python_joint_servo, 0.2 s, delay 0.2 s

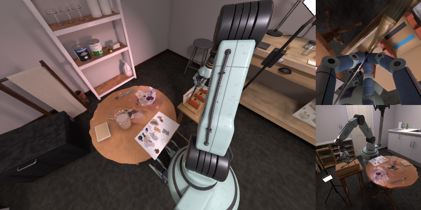R joints 66 29 95 21 59 87, 217 -440 125, 7 15 -99, -96 -26 -11, 3, tips 0 -15 146, 6 4 146, -6 3 147. Torso joints 166. Base. Head -45 55. Camera 31 159 665, 41 -40 -82, -71 -71 0
arm.servo_j([1.152, 0.513, 1.656, 0.358, 1.037, 1.512])
arm.gripper.move(0.003)
arm.move_thumb(0.000, -0.015, 0.146)
arm.move_index(0.006, 0.004, 0.146)
arm.move_middle(-0.006, 0.003, 0.147)
torso.move(0.166)
base.move(0.000, 0.000, 0.000)
head.move(-0.785, 0.961)

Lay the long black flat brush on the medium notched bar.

arm.servo_j([1.252, 0.638, 1.574, 0.405, 1.000, 1.660])
arm.gripper.move(0.000)
arm.move_thumb(0.000, -0.010, 0.144)
arm.move_index(0.000, 0.000, 0.143)
arm.move_middle(0.000, 0.000, 0.143)
head.move(-0.783, 0.961)
